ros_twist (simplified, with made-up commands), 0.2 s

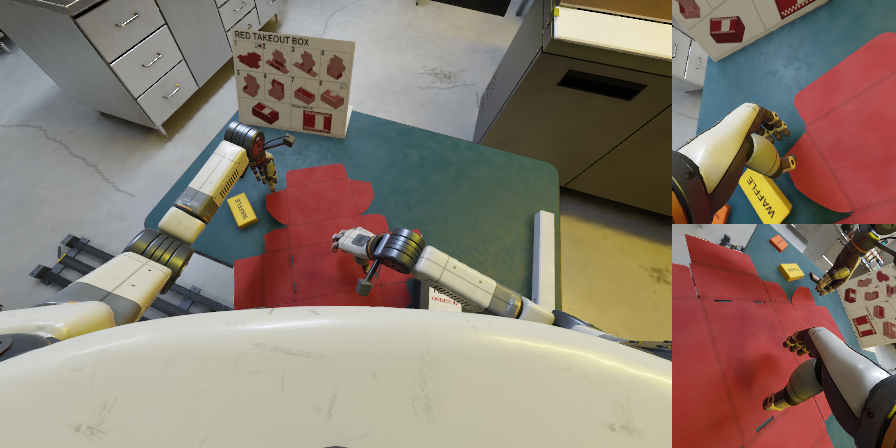R 359 -41 794, 1 -1 -100, 63 78 0, 88, tips 15 -5 125, 21 99 125, 4 99 125, -12 99 122, -28 99 105. L 608 201 799, -33 -9 -94, -92 -18 34, 31, tips 15 -24 124, 21 -70 125, 4 -70 125, -12 -71 122, -28 -72 109. Base. Head 0 62. Camera 114 0 1457, 47 0 -88, 0 -100 0

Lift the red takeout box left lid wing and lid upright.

right_twist: {linear: {x: -0.038, y: 0.179, z: -0.045}, angular: {x: -0.01, y: 0.00, z: 0.44}}
right_gripper: {position: 0.088}
right_thumb: {thumb_x: 0.000, thumb_y: 0.000, thumb_z: 0.000}
right_index: {index_x: 0.000, index_y: 0.000, index_z: 0.000}
right_middle: {middle_x: 0.000, middle_y: 0.000, middle_z: 0.000}
right_ring: {ring_x: 0.000, ring_y: 0.000, ring_z: 0.000}
right_little: {little_x: 0.000, little_y: 0.000, little_z: 0.000}
left_twist: {linear: {x: 0.009, y: 0.014, z: -0.007}, angular: {x: 0.04, y: 0.05, z: -0.28}}
left_gripper: {position: 0.031}
left_thumb: {thumb_x: 0.000, thumb_y: 0.000, thumb_z: 0.000}
left_index: {index_x: 0.000, index_y: 0.000, index_z: 0.000}
left_middle: {middle_x: 0.000, middle_y: 0.000, middle_z: 0.000}
left_ring: {ring_x: 0.000, ring_y: 0.000, ring_z: 0.000}
left_little: {little_x: 0.000, little_y: 0.000, little_z: 0.000}
cmd_vel: {linear: {x: 0.000, y: 0.000}, angular: {z: 0.00}}
head: {pan: 0.00, tilt: 0.00}
